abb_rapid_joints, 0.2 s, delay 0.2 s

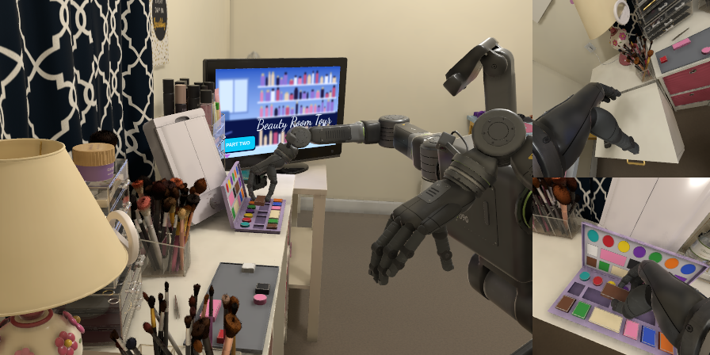R joints 93 99 -84 95 105 -44 18, 471 -541 64, 14 39 -91, 94 -34 0, 14, tips 16 26 124, 16 67 125, 7 44 64, -10 42 57, -22 42 52. L joints 114 74 -65 124 85 -94 48, 443 306 228, 0 0 -100, -100 0 0, 96, tips 15 12 123, 21 -106 124, 4 -106 125, -13 -107 122, -28 -104 102. Torso joints 144. Camera 837 956 568, -24 -93 -28, -97 24 3
T_ROB_R: MoveAbsJ [92.7,99.3,-83.7,94.7,104.6,-44.4,17.6], vmax, fine, tool0;
T_ROB_R: g_MoveTo 14.3;
T_ROB_R: Set_thumb [16.1,26.3,124.1];
T_ROB_R: Set_index [15.6,67.0,125.0];
T_ROB_R: Set_middle [6.7,44.3,64.2];
T_ROB_R: Set_ring [-9.8,42.3,57.1];
T_ROB_R: Set_little [-21.9,41.5,51.9];
T_ROB_L: MoveAbsJ [114.4,74.3,-65.3,124.0,84.5,-93.7,48.1], vmax, fine, tool0;
T_ROB_L: g_MoveTo 96.0;
T_ROB_L: Set_thumb [15.1,12.0,123.1];
T_ROB_L: Set_index [21.1,-105.7,124.2];
T_ROB_L: Set_middle [4.0,-106.2,125.3];
T_ROB_L: Set_ring [-12.5,-106.9,121.6];
T_ROB_L: Set_little [-28.2,-104.4,102.2];
Set_torso [144.1];

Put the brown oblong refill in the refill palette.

T_ROB_R: MoveAbsJ [94.0,100.8,-89.2,83.4,118.0,-45.3,-1.6], vmax, fine, tool0;
T_ROB_R: g_MoveTo 0.0;
T_ROB_R: Set_thumb [16.1,34.0,122.4];
T_ROB_R: Set_index [16.2,61.2,123.6];
T_ROB_R: Set_middle [6.8,44.4,64.2];
T_ROB_R: Set_ring [-9.8,42.4,56.9];
T_ROB_R: Set_little [-21.3,40.7,52.6];
T_ROB_L: MoveAbsJ [114.3,74.3,-65.3,124.0,84.5,-93.7,48.1], vmax, fine, tool0;
